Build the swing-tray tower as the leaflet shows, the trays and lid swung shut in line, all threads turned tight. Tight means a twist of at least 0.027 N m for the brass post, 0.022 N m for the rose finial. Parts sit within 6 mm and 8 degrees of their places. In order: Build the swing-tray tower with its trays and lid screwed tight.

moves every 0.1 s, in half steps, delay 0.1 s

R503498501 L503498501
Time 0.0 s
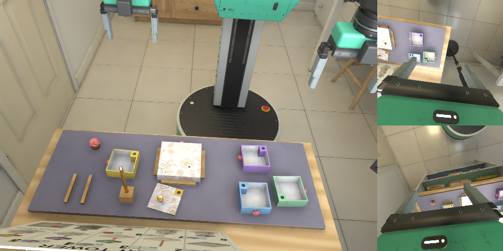C547 R468610428500600501600500493110e406568495 L585599368500600501600500493110e659554423

B504497500
B515489500
L500500500 B528479500
B537473500
B539471500
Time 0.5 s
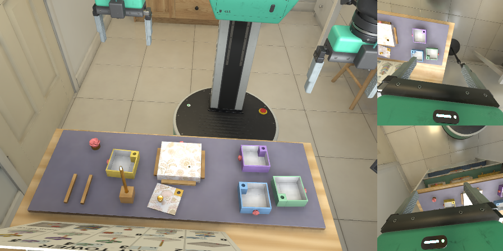C547 R462610421500600501600500493110e401568489 L579598361500600500600500493110e654554418

R499498504 B535474500
B524482500
B511492500
hold
hold
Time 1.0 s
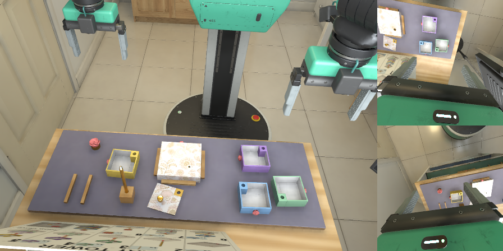C547 R451611408500600501600500493110e389568476 L568599349500600501600500493110e643554404

hold
hold
R503504484500500500460 L501500515500500500472
R512506468500500500460 L505496538
R524514441500500500460 L508496569
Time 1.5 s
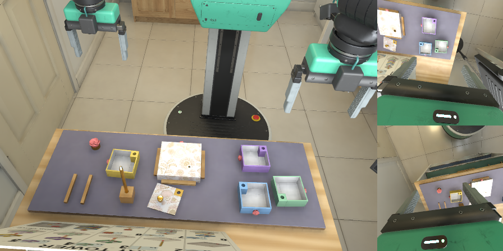C547 R452611406500600501600500493095e389568475 L568599351500600501600500493100e643554405

R529524413498498501460 L505498594
R533530391498498501466e547484405 L505498615e548488528
R536534381e555486398 L505498628e547486530
R537534377e563494397 L506498636e544488529
R537534377e568504399 L505500634e537492525
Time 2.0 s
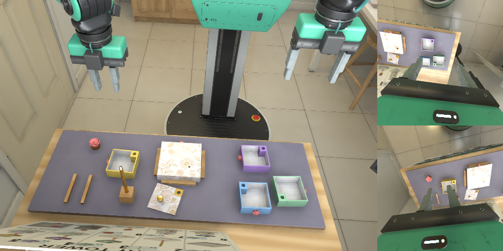C547 R459618381500600501600500494032e399564455 L569598378500600500600500493082e655552411

R538534374498498501500e575508401 L506500625502500499500e530490523
R537534377e581514406 L505498609
R535534384e584518413 L504498583
R532528398e580516427 L502498554
R522520424496500499500 L501498527
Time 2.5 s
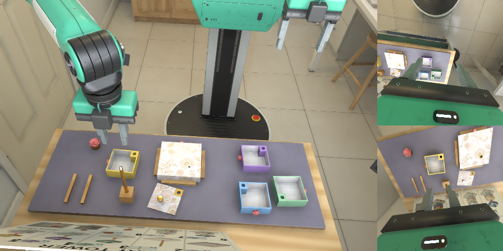C547 R468628349500600502600500495032e418567430 L571598405500600500600500493082e662549417

R514512450 L500498511
R505504477
hold
R501496502
hold
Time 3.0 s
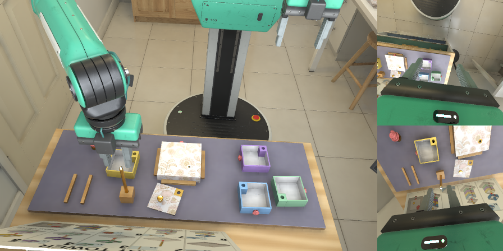C547 R470631340501600500600500495032e427569423 L571598407500600500600500493082e663548417

hold
hold
R501498504 L501498504
R501496504
R501496504
L501498504
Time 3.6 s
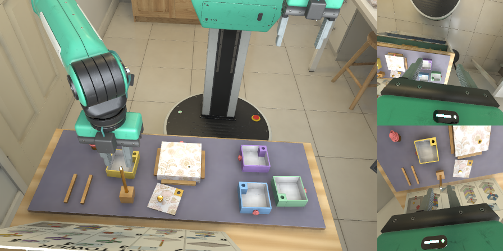C547 R471630340500600500600500495032e427568423 L571598407500600501600500493082e663548417

hold
hold
R502514499501498502496 L499498503
R502532499
R502552499500500500496
R500558500
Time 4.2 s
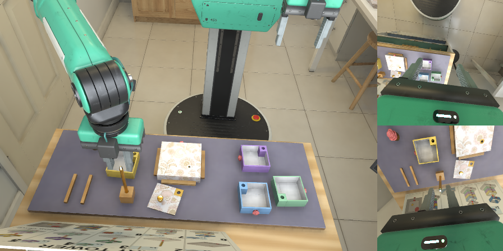C547 R471636340500600500600500495024e427571422 L571598407500600501600500493082e663548417

R501550502498500501496
R501534502
R501516504
hold
hold
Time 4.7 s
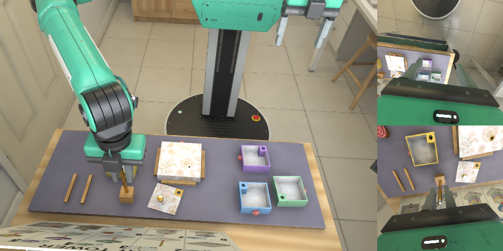C547 R471645340500600500600500495020e427575421 L571598407500600501600500493082e663548417

R499496503500500500496
hold
R500498500500500500496
hold
R501498502500500500497
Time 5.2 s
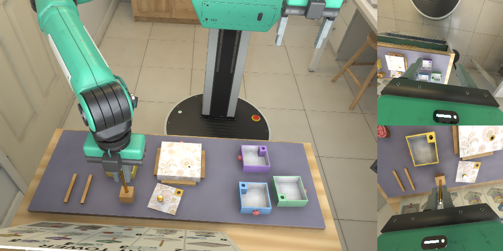C547 R471645340500600500600500495012e427575421 L571598407500600501600500493082e663548417

hold
R501498504500500500497
hold
R501498502
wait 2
R501482502
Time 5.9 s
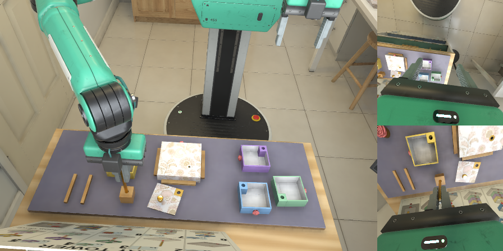C547 R471645340500600500600500495007e427575421 L571598407500600501600500493082e663548417

R501464502
R501446502
R504442505
R517452513500492500500
R537468521500480500500
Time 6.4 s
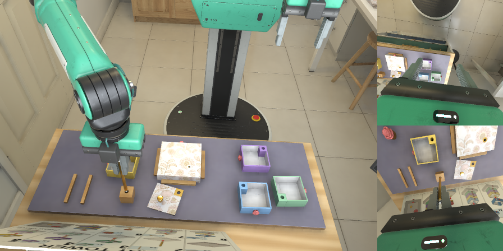C547 R472634340500600500600500496007e427570422 L571598407500600501600500493082e663548417

R563482535500466500500
R586488546500456500500e519486489
R600492556500450500500
R605494556500448500500
R598500555501450502500
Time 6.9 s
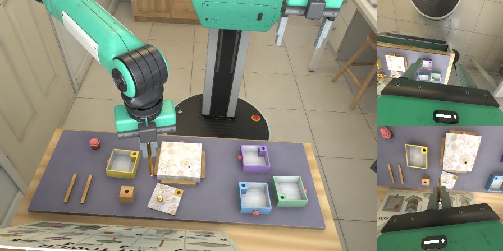C547 R491631350500600500595500531007e431567420 L571598407500600501600500493082e663548417

R587502548501454502500
R564502537502466499500
R540500524501480497500
R517498513499490498500
R506498504500496500500
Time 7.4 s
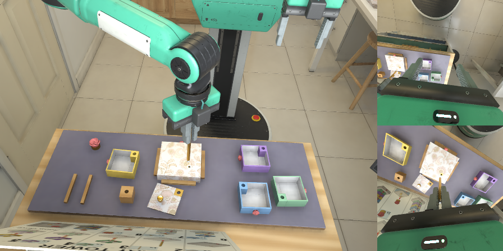C547 R508631359500600500582500558007e436568417 L571598407500600501600500493082e663548417

hold
hold
R497506503499494498500
R496514506499488498500
R494522506497484499500
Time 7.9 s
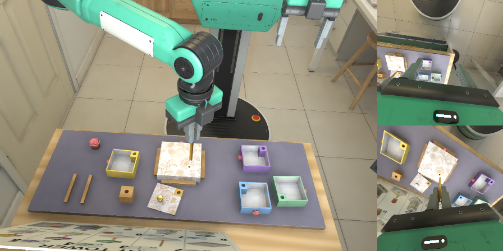C547 R509632359500600500580500560007e436568417 L571598407500600501600500493082e663548417

R495524504498484501500
R499520503
R501512502
R501508502
R499506503
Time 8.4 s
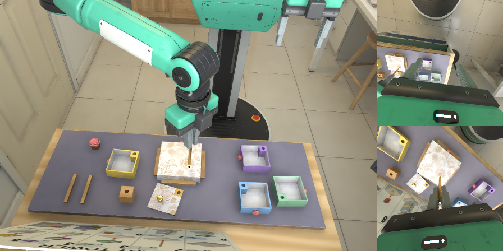C547 R508637360500600499573500568007e435571417 L571598407500600501600500493082e663548417

R499506503
R499506503
R501506502
R501506502500508500500e504498499
R501502502500548500500e506494498
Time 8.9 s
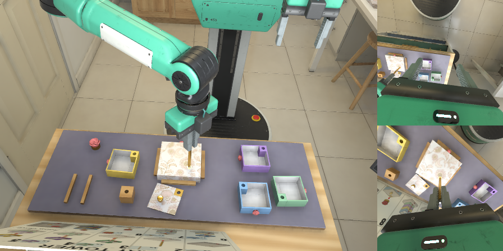C547 R508640360500600499574500567007e435572417 L571598407500600501600500493082e663548417

R499500503500594500500 L501498502
R499500503499620498500
R499500503499626498500e506492498
R501500502500626500500
R501500502500624500500
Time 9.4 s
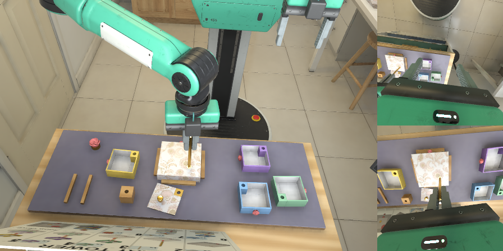C547 R508640360500600500600500496007e435570417 L571598407500600501600500493082e663548417

R499500503497624499500
R499500503497624499500e508490497
R499500503500624500500
R501500502500626500500
R501500502498626501500e509490497
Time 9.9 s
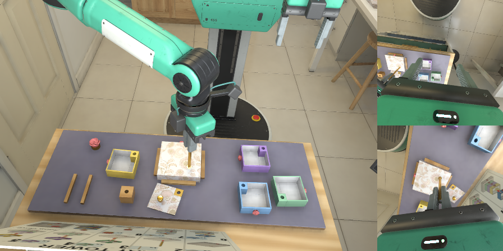C547 R508640360499600500540501408007e437567417 L571598407500600501600500493082e663548417

R499498503497624499500
R499498503497624499500e506484500
R499500503499624498500
R501500502500624500500
R501498502498624501500
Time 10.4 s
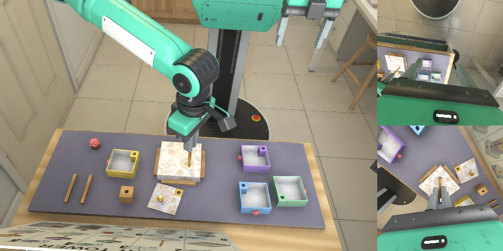C547 R508640360499600501427500432007e438563417 L571598407500600501600500493082e663548417

R499498503498626501500e508484499
R499498503497626499500
R501498502497624499500
R501498502498624501500e511482500
R501498502500624500500
